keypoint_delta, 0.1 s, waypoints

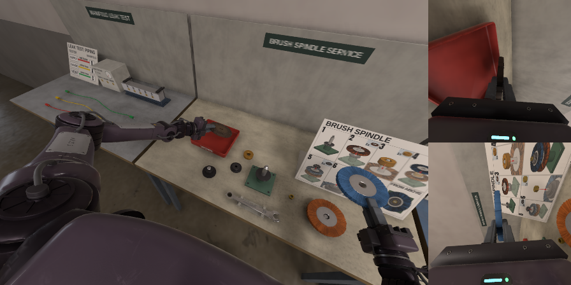R 454 479 165, 20 0 98, 0 100 0, 12. L -13 611 616, 71 47 52, 38 -88 28, 12. Base. Camera 705, 0 77 64, 100 0 0

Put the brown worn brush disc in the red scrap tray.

R501500500498510499498486500 L506519503493514497501492503 B500500501
